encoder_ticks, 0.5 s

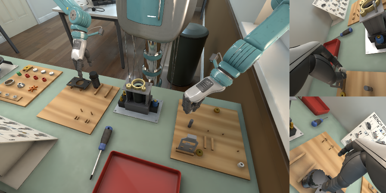R joints 63 44 -96 111 24 -56 70, 440 -139 144, 0 0 -100, 95 31 0, 57, tips 15 -2 124, 15 96 125, 6 44 74. L joints 37 72 -59 98 82 -33 -21, 438 369 160, 2 3 -100, -79 61 0, 4, tips 15 -32 124, 16 -58 126, 7 -44 66. Torso joints 429. Base. Camera 785 376 567, -59 -33 -74, -49 87 1
2770,2549,954,3310,2316,1410,2845,57,15,-2,124,15,96,125,6,44,74,2471,2872,1374,3162,2985,1668,1806,4,15,-32,124,16,-58,126,7,-44,66,429,0,0,2048

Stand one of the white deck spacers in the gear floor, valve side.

2769,2549,954,3309,2316,1411,2845,57,16,-3,125,15,97,125,6,44,74,2584,2746,1358,3222,3162,1423,1355,0,15,-38,123,17,-52,124,7,-44,66,429,0,0,2048
